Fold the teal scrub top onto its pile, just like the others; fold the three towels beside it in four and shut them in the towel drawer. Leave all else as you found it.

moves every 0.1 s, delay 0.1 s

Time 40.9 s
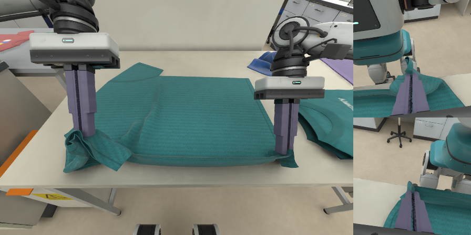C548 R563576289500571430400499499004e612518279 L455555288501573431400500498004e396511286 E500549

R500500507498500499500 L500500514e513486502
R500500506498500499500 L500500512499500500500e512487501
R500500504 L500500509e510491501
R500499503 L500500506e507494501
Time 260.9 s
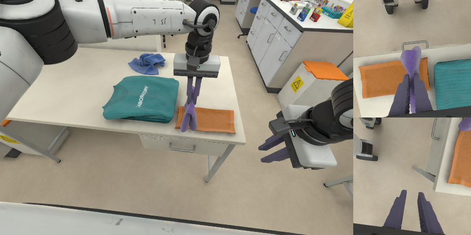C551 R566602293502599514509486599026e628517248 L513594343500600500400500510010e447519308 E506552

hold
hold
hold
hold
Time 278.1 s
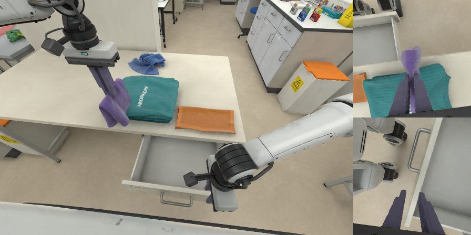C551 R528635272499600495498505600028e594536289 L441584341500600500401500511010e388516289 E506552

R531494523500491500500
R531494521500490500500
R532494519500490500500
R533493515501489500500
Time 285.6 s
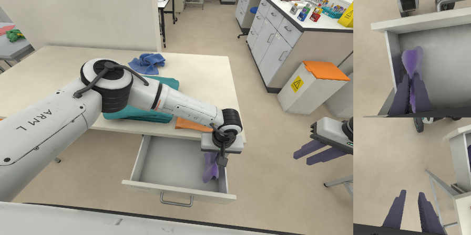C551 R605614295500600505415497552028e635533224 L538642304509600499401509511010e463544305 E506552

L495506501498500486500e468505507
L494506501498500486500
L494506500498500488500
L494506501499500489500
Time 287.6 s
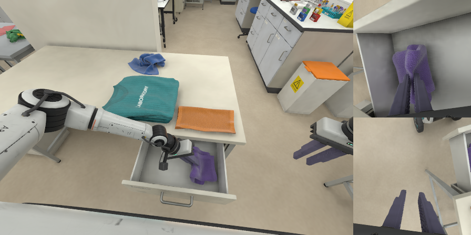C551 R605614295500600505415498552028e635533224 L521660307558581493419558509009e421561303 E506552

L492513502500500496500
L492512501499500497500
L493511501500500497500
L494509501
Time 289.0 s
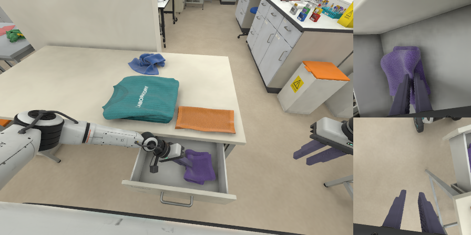C551 R605614295500600505415498552028e635533224 L514669308563577493423564509009e414571297 E506552

L495500501500500503500
L493501500500500504500
L492500500500500504500
L491501500500500504500
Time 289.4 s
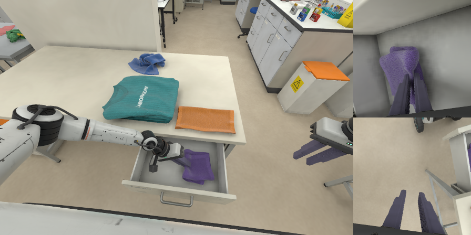C551 R605614295500600505415498552028e635533224 L512669309560580493420560509009e415569298 E506552

L490501502501500505500e503487507
L490501501501500505500
L492500501500500505500
L492500501500500505500
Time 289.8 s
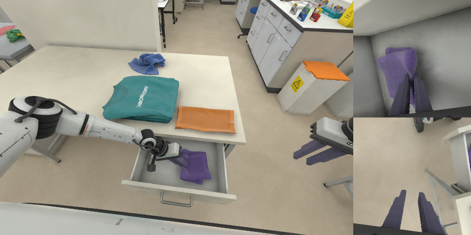C551 R605614295500600505415498552028e635533224 L508669309554584494417554510009e415564301 E506552

L493500501501500504500
L495500501
L497500500500500502500
hold
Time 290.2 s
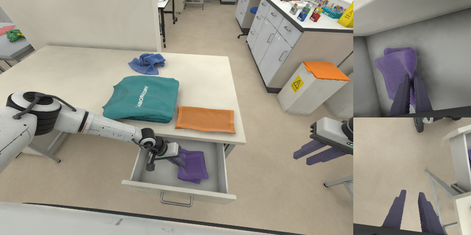C551 R605614295500600505415498552028e635533224 L505669310550586495414550510009e416561302 E506552

hold
hold
L500501500500500500519
hold
L500500500
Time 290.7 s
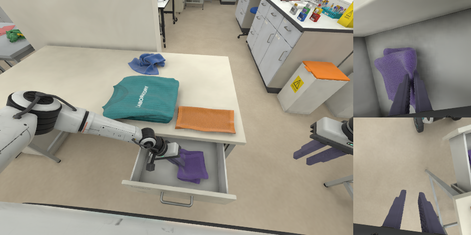C551 R605614295500600505415498552028e635533224 L505669309550587494414550510009e416561302 E506552

hold
hold
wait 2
L498500501
L495500501
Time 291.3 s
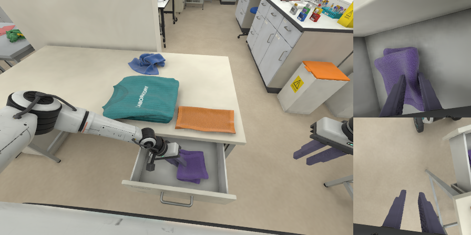C551 R605614295500600505415498552028e635533224 L505669309549587494414550510028e416561302 E506552

L492499501500500501500
L491499501500500502500
L489499501500500503500
L489499501500500503500
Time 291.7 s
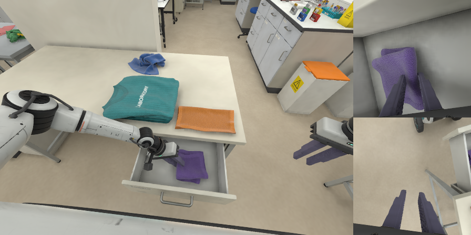C551 R605614295500600505415498552028e635533224 L502669310548587494413549510028e414560302 E506552

L491499501501500503500
L494498501501500504500
L498495500500500505500
L501491499500500507500
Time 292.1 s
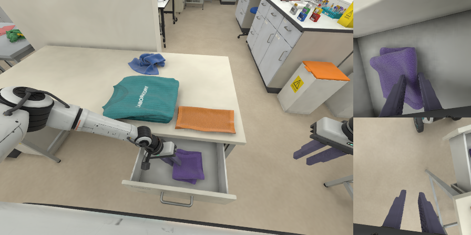C551 R605614295500600505415498552028e635533224 L498668310543590495410543510028e414557303 E506552

L502486499501500509500
L502483501501500510500e517480510
L502482500501500509500
L502485499501500508500
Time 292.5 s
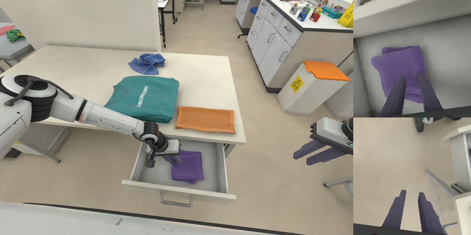C551 R605614295500600505415498552028e635533224 L499662310532595496406533511028e419552306 E506552

L501491500501500505500
hold
hold
hold
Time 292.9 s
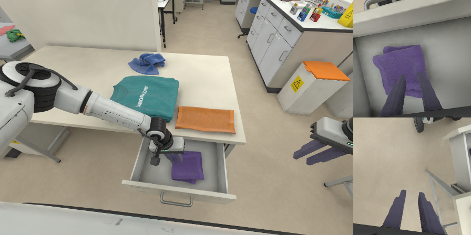C551 R605614295500600505415498552028e635533224 L499658310525597498404525511028e423547307 E506552

L504500499500500502500
L508500499500500503500
L514501499500500505500
L518502498501500507500
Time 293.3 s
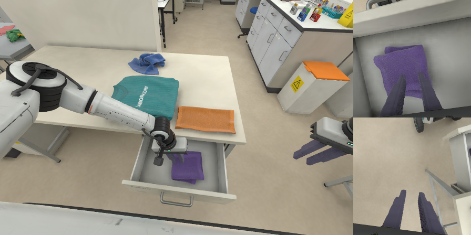C551 R605614295500600505415498552028e635533224 L501658310522598498403522511028e426547308 E506552

L521502498501500509500
L522502498501500510500
L522502498501500509500
L520502498501500508500
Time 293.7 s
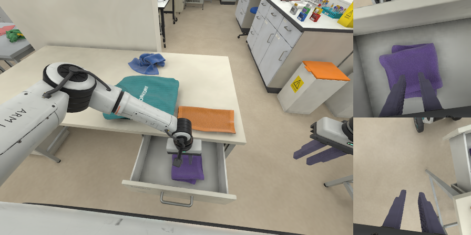C551 R605614295500600505415498552028e635533224 L512659309507600499401507511028e446549308 E506552

L515502498501500506500
L511503498501500504500
L506505499
L502507500
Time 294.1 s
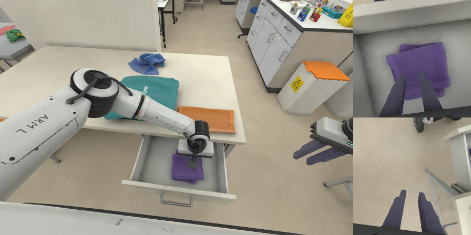C551 R605614295500600505415498552028e635533224 L517661308500600500401500511028e455551306 E506552

L500511500
L500513500
L501515500
L501516501
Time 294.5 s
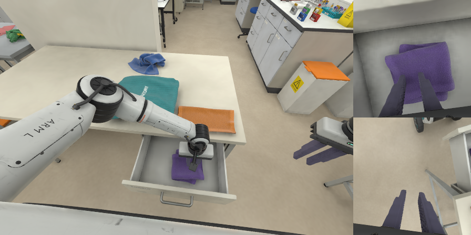C551 R605614295500600505415498552028e635533224 L517665308500600500401500511028e456554306 E506552

L500515500
L500513500
L500509500
L500506500
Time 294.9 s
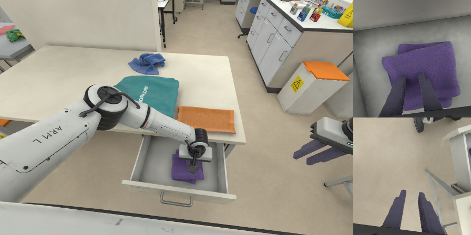C551 R605614295500600505415498552028e635533224 L517672308500600500401500511028e457559304 E506552

L500504500
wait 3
L501502500
L502502500
L504502500
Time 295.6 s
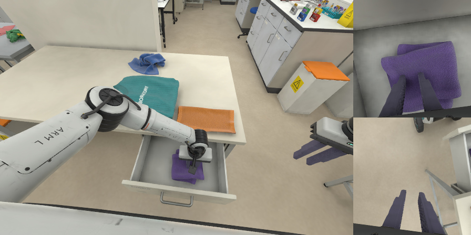C551 R605614295500600505415498552028e635533224 L517672308500600500401500511028e458560303 E506552

L507502501
L510502501
L513502500e507511494
L515502500e508511493
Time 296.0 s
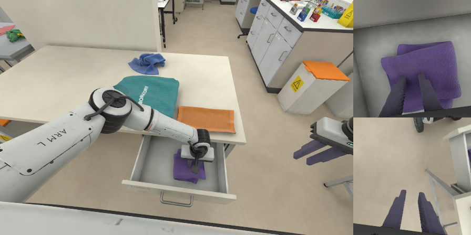C551 R605614295500600505415498552028e636533224 L520672309500600500401500511028e460560303 E506552

L515502501e511507493
L516502501e514507492
L516502501
L516502500
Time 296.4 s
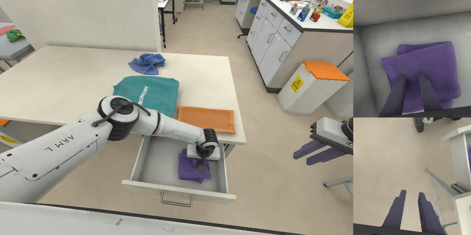C551 R605614295500600505415498552028e635533224 L526673309500600500401500511028e464564299 E506552

L514502500
L512502501
L509502501e505509494
L506502500e501509495
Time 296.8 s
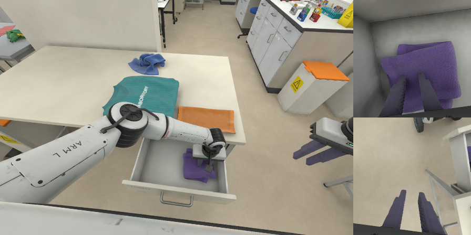C551 R605614295500600505415498552028e635533224 L532673310500600500401500511028e470567296 E506552

hold
hold
hold
R500500500500500500537 L500500499
L500497499
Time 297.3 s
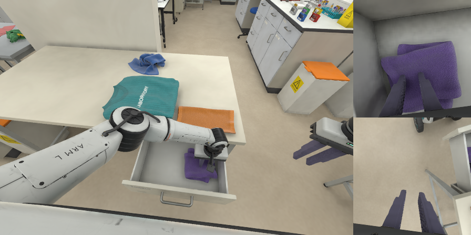C551 R605614295500600505415498552028e636533224 L533673310500600500401500511028e470568295 E506552

L500493499
L499488499
L498483499
L497481498
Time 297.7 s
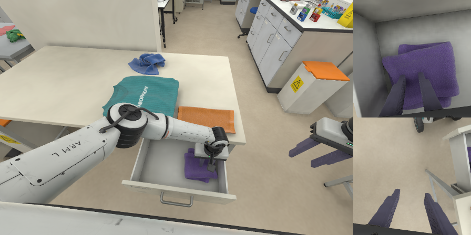C551 R605614295500600505415498552065e635533224 L533669310500600500401500511028e468565297 E506552

L497479498
L497479499
L497479498
L496479498
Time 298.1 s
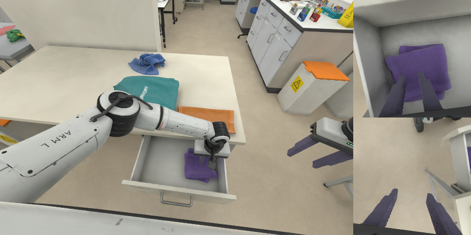C551 R605614295500600505415497552065e635533224 L532660309500600500401500511028e465560301 E506552

L494480499
L490481499
L485481499
L478479499
